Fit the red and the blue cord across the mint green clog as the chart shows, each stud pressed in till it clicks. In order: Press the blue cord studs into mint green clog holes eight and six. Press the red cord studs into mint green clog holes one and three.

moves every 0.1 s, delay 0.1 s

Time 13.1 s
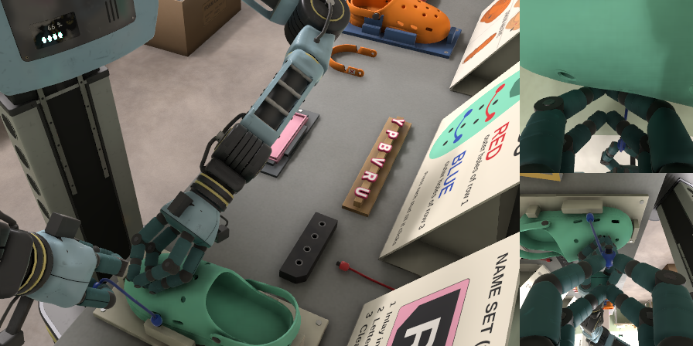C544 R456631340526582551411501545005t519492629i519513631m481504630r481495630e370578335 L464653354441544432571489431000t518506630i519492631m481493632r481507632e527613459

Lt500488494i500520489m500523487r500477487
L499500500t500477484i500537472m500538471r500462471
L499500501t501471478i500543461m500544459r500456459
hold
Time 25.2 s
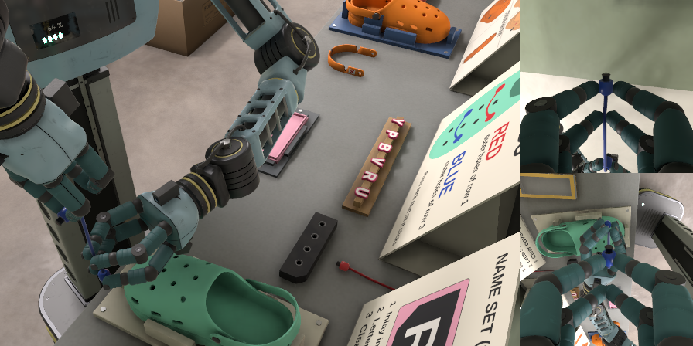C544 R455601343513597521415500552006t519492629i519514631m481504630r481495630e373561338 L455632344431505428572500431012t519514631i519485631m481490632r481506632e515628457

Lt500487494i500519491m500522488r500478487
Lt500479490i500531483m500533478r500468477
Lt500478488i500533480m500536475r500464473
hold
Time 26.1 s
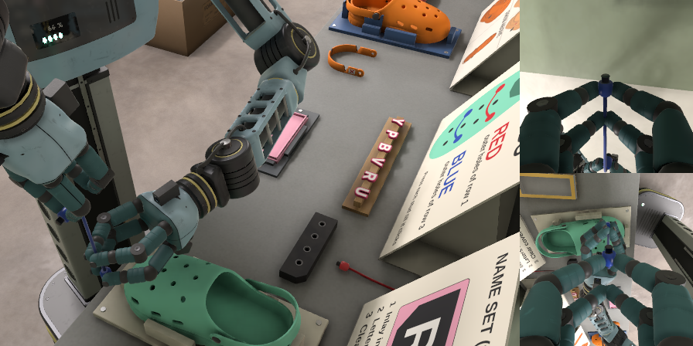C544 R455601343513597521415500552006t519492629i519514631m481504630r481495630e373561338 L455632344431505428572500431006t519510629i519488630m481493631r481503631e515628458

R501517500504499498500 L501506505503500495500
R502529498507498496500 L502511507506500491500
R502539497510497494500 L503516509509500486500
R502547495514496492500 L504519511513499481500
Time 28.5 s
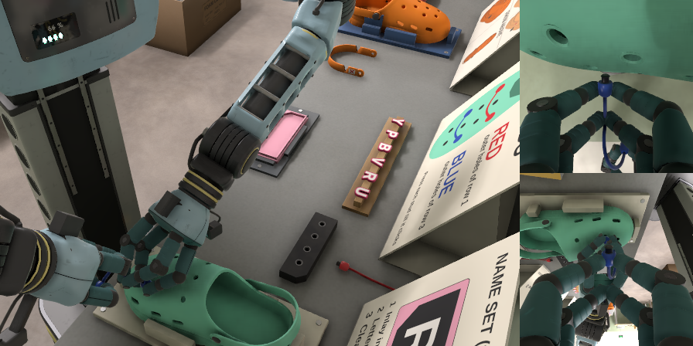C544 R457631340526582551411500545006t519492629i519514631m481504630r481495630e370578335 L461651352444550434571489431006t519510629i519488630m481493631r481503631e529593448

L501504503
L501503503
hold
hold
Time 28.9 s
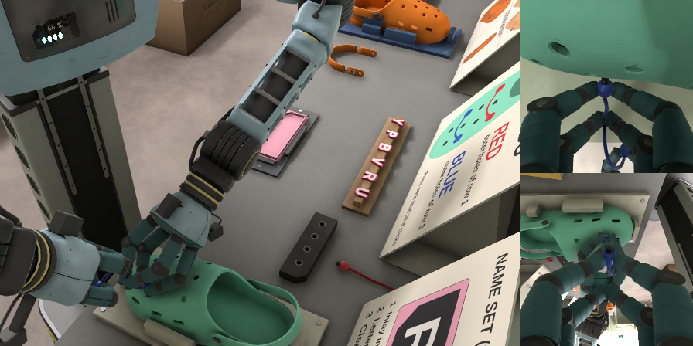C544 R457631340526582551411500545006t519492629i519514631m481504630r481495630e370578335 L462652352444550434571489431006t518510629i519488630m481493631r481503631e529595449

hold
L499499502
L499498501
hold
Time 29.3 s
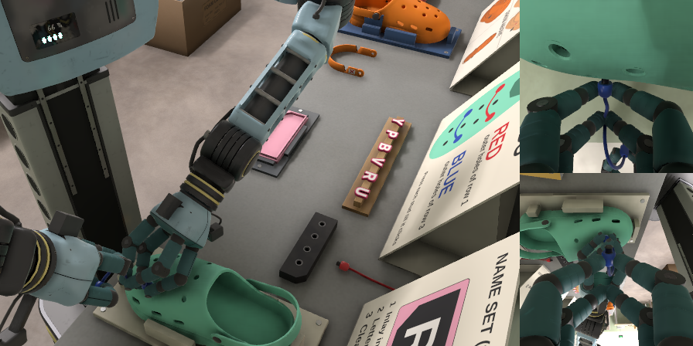C544 R457631340526582551411500545006t519492629i519514631m481504630r481495630e370578335 L462652352444550434571489431006t518510629i519488630m481493631r481503631e529595449

L499500501
L499501502
L500502502
hold
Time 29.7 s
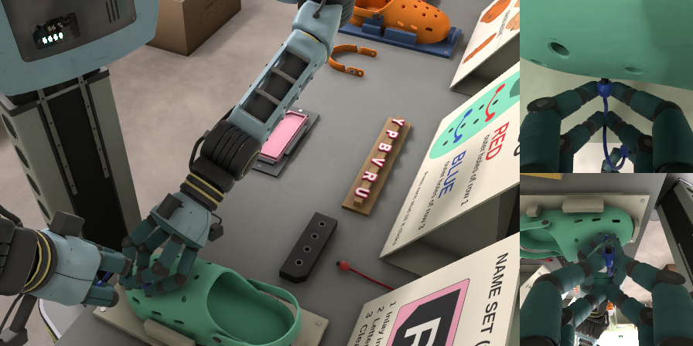C544 R457631340526582551411500545006t519492629i519514631m481504630r481495630e370578335 L462652352444550434571489431006t518510629i519488630m481493631r481503631e529595448

hold
hold
hold
L501502503
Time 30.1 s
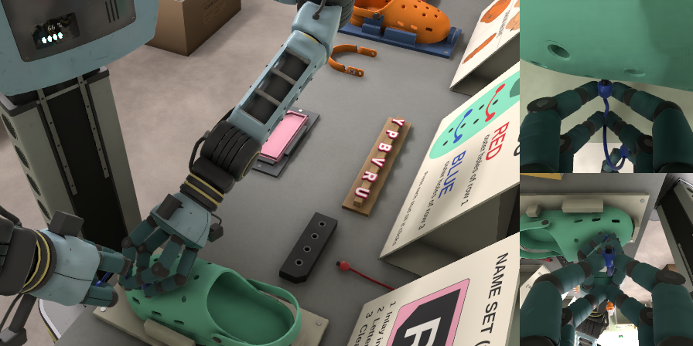C544 R457631340526582551411500545006t519492629i519514631m481504630r481495630e370578335 L462653352444550434571489431006t518510629i519488630m481493631r481503631e529595449

hold
L502503504
L503503504
hold
L502503503500500500500
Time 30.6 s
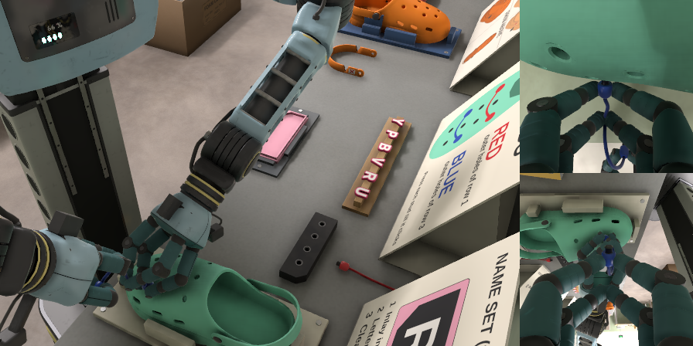C544 R457631340526582551411500545006t519492629i519514631m481504630r481495630e370578335 L462653352444550434571489431006t518510629i519488630m481493631r481503631e529596449

hold
hold
hold
hold
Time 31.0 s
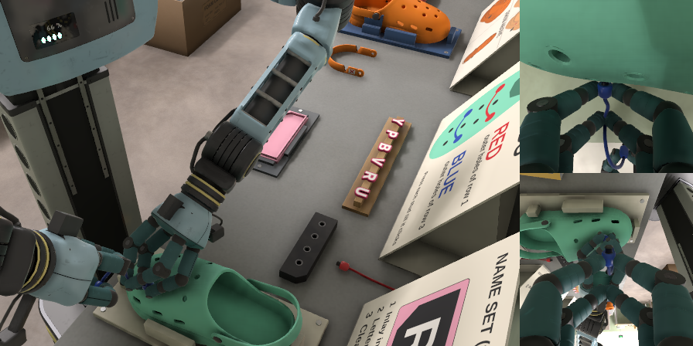C544 R457631340526582551411500545006t519492629i519514631m481504630r481495630e370578335 L462653352444550434571489431006t518510629i519488630m481493631r481503631e529596449

L502503504
L503504505
L504505505
L504506505
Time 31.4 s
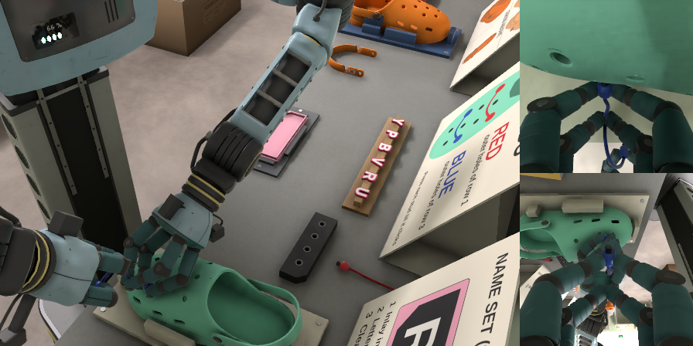C544 R457631340526582551411500545006t519492629i519514631m481504630r481495630e370578335 L462653352444550434571488431006t518510629i519488630m481493631r481503631e529597450

L505507506
L505507506
hold
hold
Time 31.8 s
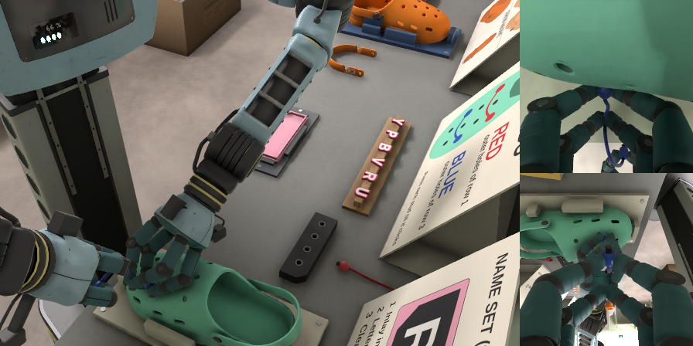C544 R457631340526582551411500545006t519492629i519514631m481504630r481495630e370578335 L463654353444549434571488431006t518510629i519488630m481493631r481503631e530598451

L503505504
hold
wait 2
L501502503t501484492i500529483m500529480r500471479
L499499502t501498498i500512494m500510493r500491492
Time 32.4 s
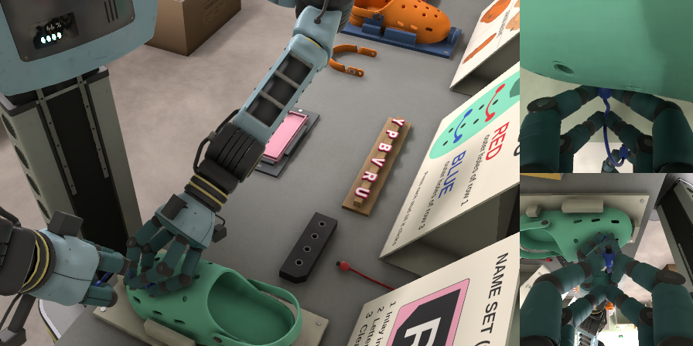C544 R457631340526582551411500545006t519492629i519514631m481504630r481495630e370578335 L463654353444549434571488431006t518510629i519488630m481493631r481503631e530598451

L499499501t501514502i500490500m500486500r500517500
L499499501t501519502i500482501m500477500r500526500
Lt500520502i500480501m500474501r500528500
R500499502 L499497502m500484501r500517500
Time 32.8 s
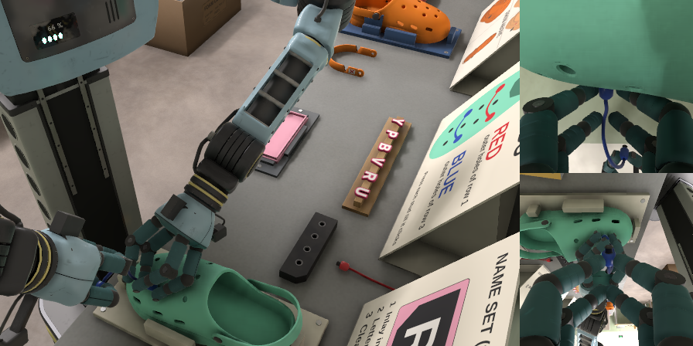C544 R457631340526582551411500545006t519492629i519514631m481504630r481495630e370578335 L463654353444550434571489431023t519521630i519482630m481484630r481515631e530597450

R504499507502497500500 L501491507t500505500i500495500m500494500r500506500
R510500512505494500500e517499498 L506483513t500499500
R517501520509490499500 L512474524502499499500m500501500
R522503525511487498500 L518468535505497498500
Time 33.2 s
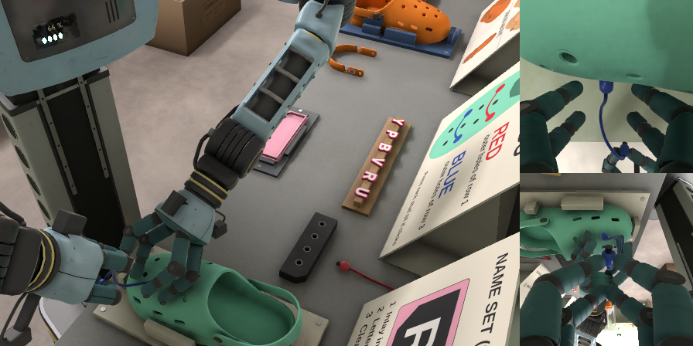C544 R458631341524582553410499543006t519492629i519514631m481504630r481495630e372578335 L463652354444550434571489431047t519532631i519469631m481469631r481531631e530595451

R523506529512486498500 L521466544511494495500t500499500e517457534
R521508530512486498500 L523466549516491493500e514461540
R520511533512486498500 L523466550521488490500
R519514537513484498500 L524466549524487488500
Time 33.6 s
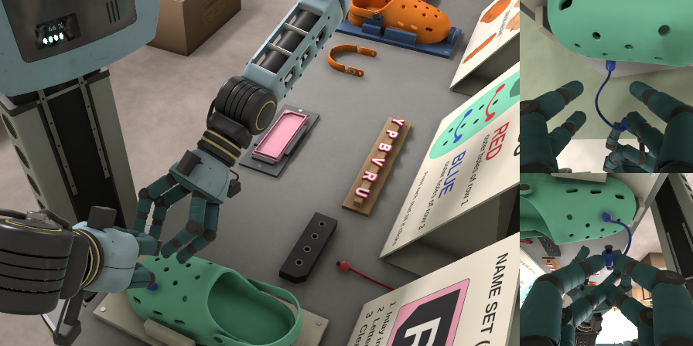C544 R465632349517574565405496530006t519492629i519514631m481504630r481495630e382580334 L470642365449558436574492433045t519530631i519469631m481470631r481530631e536582461

R520519543515482498500 L522466545526487488500
R520524547517479498500 L521465541526487488500
R518529546518481497500 L519464537526487488500
R513532541517485495500 L517465534524488488500
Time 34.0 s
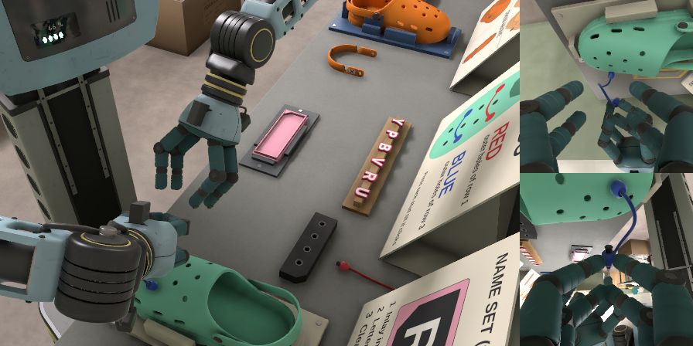C544 R471637361505563578401495510006t519492629i519514631m481504630r481495630e395587335 L478632379466578447582498443045t519530631i519469631m481470631r481530631e537570471

R503531528514496490500 L511472525519490491500
R494527515511507486500 L505481514
R491520505507513487500 L500489505507497497500
R494513500503514490500
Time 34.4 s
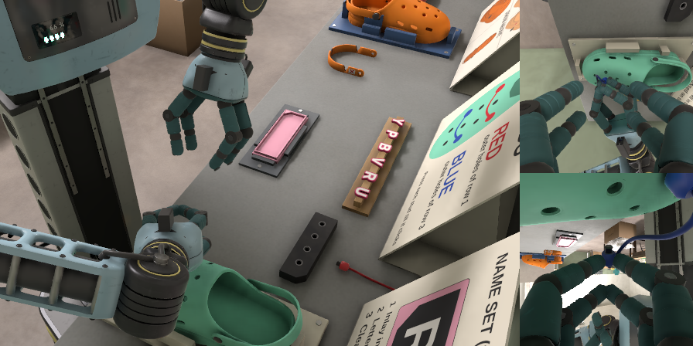C544 R473647372504548588400504502006t519492629i519514631m481504630r481495630e398598338 L483623388480590462589500454045t519530631i519469631m481470631r481530631e535561472

R498507499501510494500
hold
R500501500
hold
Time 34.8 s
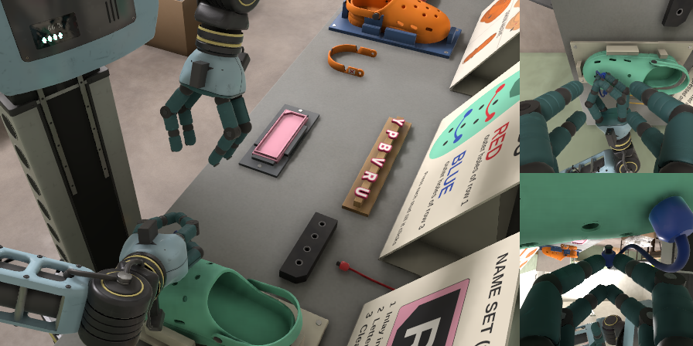C544 R473650372516546588401511512006t519492629i519514631m481504630r481495630e393600337 L483622388481591464589500454045t519530631i519469631m481470631r481530631e535560471

hold
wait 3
L499500500
hold
hold
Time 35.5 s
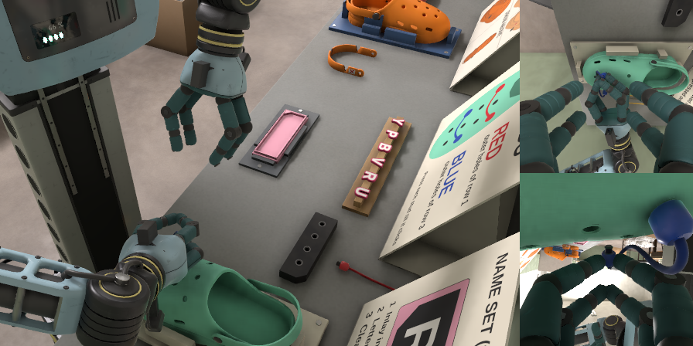C544 R473650371517546587401511513006t519492629i519514631m481504630r481495630e392600337 L483623388481591464589500454045t519530631i519469631m481470631r481530631e535560471

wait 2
R499500500
R499502499
R499503499
R499504498
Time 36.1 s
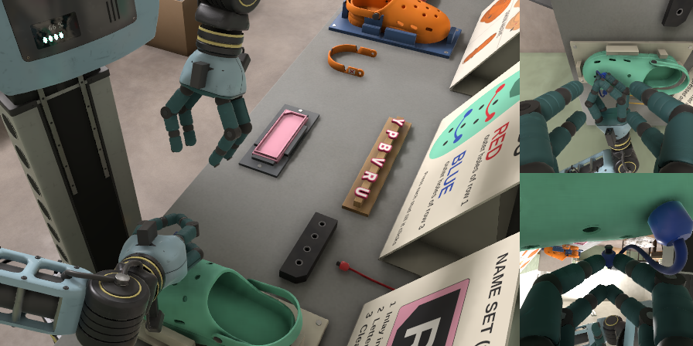C544 R473650371517546587401511513006t519492629i519514631m481504630r481495630e392600337 L483623388481591464589500454045t519530631i519469631m481470631r481530631e534560471

R499504498
R499504498
R500504498
R500504498
